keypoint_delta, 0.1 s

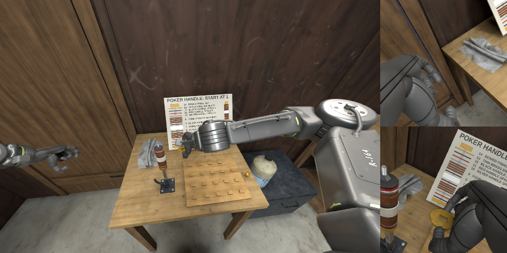R -27 375 322, -35 93 -2, -13 -3 99, 14, tips 14 21 90, 14 57 92, 5 38 53, -8 35 47, -18 35 43. L -457 422 298, 34 94 -2, -5 0 -100, 26, tips 13 -13 91, 13 -66 91, 6 -37 63, -8 -33 55, -18 -33 50. Base. Camera 623, 0 62 78, 100 0 0

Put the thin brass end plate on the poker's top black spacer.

R462456493496498515500499487t500505498i501493498m500500500r500500500l500500500 L500500500500500504500500495t500499500i500500500m500500500r500500500l500500500 B500500500
